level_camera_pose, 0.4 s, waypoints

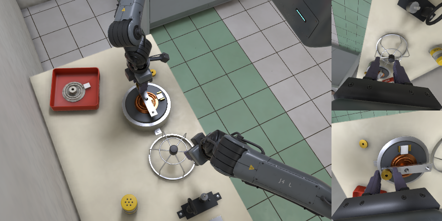R -48 1115 613, 0 100 0, 49 0 -87, 35. L 129 1051 348, -22 94 26, -76 0 -65, 39. Base. Camera 1219, 3 91 42, 100 -4 0
R488779403500600500549500413035 L532763337478594526424500435039 B500500500

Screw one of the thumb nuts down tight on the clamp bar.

R488779403500600500599500484035
